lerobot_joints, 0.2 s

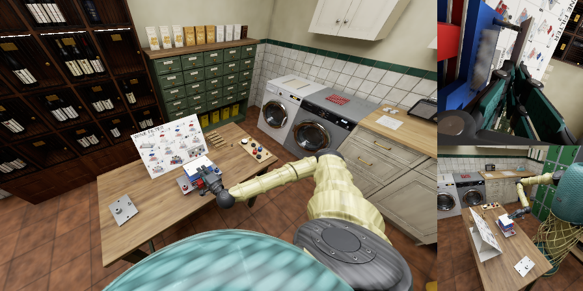R joints 53 56 81 134 -38 71 10, 613 -131 141, 97 20 -16, 16 4 99, 3. Torso joints 820. Base. Camera 126 -32 812, 66 -27 -70, -38 -92 0
{"j1.pos": 52.6, "j2.pos": 56.3, "j3.pos": 80.7, "j4.pos": 133.8, "j5.pos": -38.2, "j6.pos": 71.3, "j7.pos": 10.0, "grip.pos": 3, "t1.pos": 820.4, "forward.pos": 0.0, "left.pos": 0.0, "turn_left.pos": 0.0}

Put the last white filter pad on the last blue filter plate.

{"j1.pos": 52.5, "j2.pos": 56.1, "j3.pos": 80.5, "j4.pos": 133.6, "j5.pos": -38.4, "j6.pos": 71.3, "j7.pos": 10.1, "grip.pos": 0, "t1.pos": 820.4, "forward.pos": 0.1, "left.pos": 0.0, "turn_left.pos": 0.0}
